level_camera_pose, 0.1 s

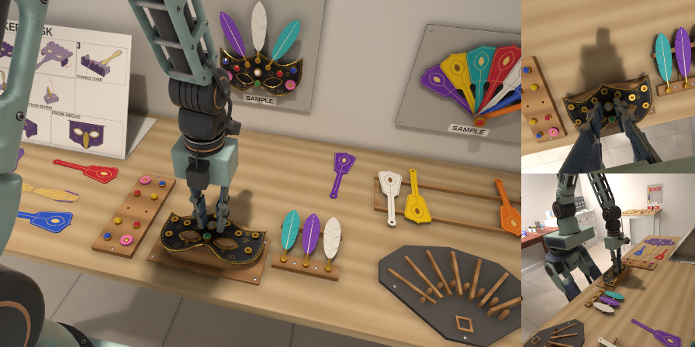R -79 542 463, 0 100 0, 97 0 -23, 25. Camera 615, 2 67 74, 100 -3 0
R480635366500600500597500477025

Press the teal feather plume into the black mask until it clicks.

R481633366500600500597500477024
